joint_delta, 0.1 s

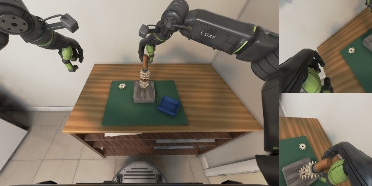R joints 104 28 -87 89 -95 67 -151, 553 -33 1073, 0 0 -100, 82 57 0, 28, tips 16 25 124, 23 70 125, 6 68 125, -9 40 60, -21 40 54. L joints 100 59 -67 118 77 -96 55, 452 239 1110, 0 1 -100, -100 0 0, 18, tips 17 -24 106, 17 -70 107, 6 -44 74, -10 -40 66, -22 -40 59. Torso joints 383. Base. Head 0 49. Camera 102 1 1349, 66 0 -75, 0 -100 0

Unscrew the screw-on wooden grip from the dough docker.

R545454449524402591820504t500498500i500501500m500502500r500500500l500500500 L500500500499500501499501t500500500i500500500m500500499r500500500l500500500 B500500500 E500500
